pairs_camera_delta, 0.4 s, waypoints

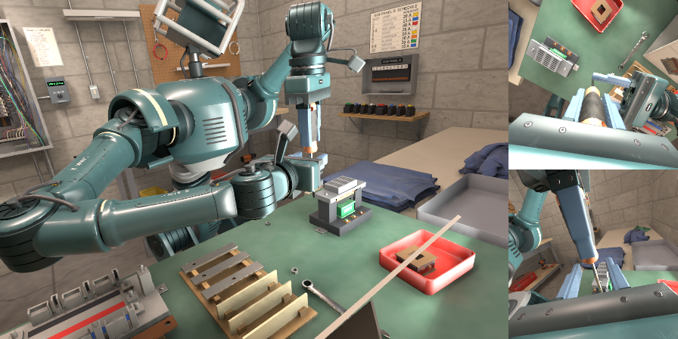R 114 -22 581, 55 -28 79, 83 10 -55, 44. L 113 -64 570, 10 94 33, -55 32 -77, 33. Base. Camera 401, -10 -94 -33

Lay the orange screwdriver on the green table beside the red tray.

R: position x=-1 y=+1 z=-2 grip=-44 | L: position x=+0 y=+0 z=+1 rotation rx=+0.1 ry=+0.5 rz=+0.2 grip=-33 | base forward=+0 left=+0 turn_left=+0.0
